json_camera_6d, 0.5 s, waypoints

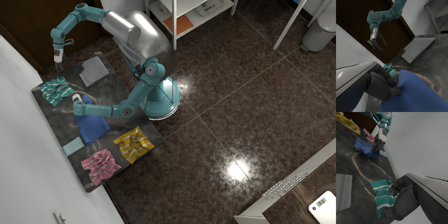R -737 -329 1775, -5 42 91, -24 88 -42, 44, tips 15 17 124, 21 76 125, 4 77 125. L -594 -65 1723, -8 23 97, 58 80 -14, 0, tips 17 -33 125, 22 -49 125, 8 -47 124. Base. Camera 2409, -3 -37 -93
{"right": {"position": [-0.737, -0.329, 1.775], "rotation": [0.970, 0.236, -0.060, -0.239, 0.877, -0.418], "gripper": 0.044, "thumb": [0.015, 0.017, 0.124], "index": [0.021, 0.076, 0.125], "middle": [0.004, 0.077, 0.125]}, "left": {"position": [-0.594, -0.065, 1.723], "rotation": [0.811, -0.552, 0.194, 0.580, 0.802, -0.145], "gripper": 0.000, "thumb": [0.017, -0.033, 0.125], "index": [0.022, -0.049, 0.125], "middle": [0.008, -0.047, 0.124]}, "base": [0.000, 0.000, 0.000]}

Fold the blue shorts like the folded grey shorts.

{"right": {"position": [-0.737, -0.329, 1.775], "rotation": [0.970, 0.236, -0.059, -0.239, 0.877, -0.417], "gripper": 0.044, "thumb": [0.015, 0.018, 0.124], "index": [0.021, 0.076, 0.125], "middle": [0.004, 0.076, 0.125]}, "left": {"position": [-0.568, -0.041, 1.682], "rotation": [0.811, -0.553, 0.193, 0.561, 0.828, 0.017], "gripper": 0.000, "thumb": [0.020, -0.071, 0.106], "index": [0.017, -0.022, 0.110], "middle": [0.005, -0.038, 0.118]}, "base": [0.000, 0.000, 0.000]}
